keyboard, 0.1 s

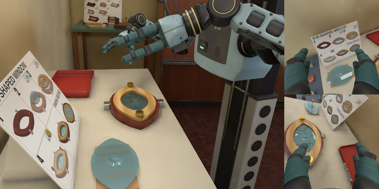R -99 311 1141, -36 58 -73, -92 -32 21, 112, tips 19 -66 131, 19 66 131, -19 66 131, -19 -66 131. L -24 147 593, -89 44 6, 17 21 96, 112, tips 19 66 131, 19 -66 131, -19 -66 131, -19 66 131. Base. Camera 493, 1 40 92, 100 -3 0

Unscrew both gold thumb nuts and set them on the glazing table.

R> f3 s6 l2 x4 thumb 0 7 0 index 0 -7 0 middle 0 -7 0 ring 0 7 0 L> d1 f8 w7 k1 l2 x3 thumb 0 -7 0 index 0 7 0 middle 0 7 0 ring 0 -7 0
